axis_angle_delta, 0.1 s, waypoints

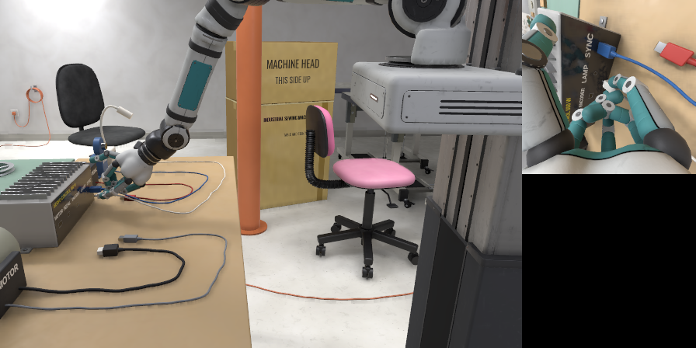R 771 -220 57, 77 3 -64, -55 55 -63, 75, tips 0 -102 137, 13 -5 149, -13 -17 93, -9 9 149, 12 4 124. Camera 310 774 452, 5 -95 -32, -100 -5 1

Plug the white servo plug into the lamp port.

position: 1.4 0.2 0.1; rotation: -0.35 0.01 -0.94 1.6; gripper: 6.0; thumb: 0.0 -0.1 0.0; index: -0.9 0.5 -0.5; middle: 0.0 0.0 0.0; ring: 0.7 -0.6 -0.4; little: 0.1 0.0 -0.1
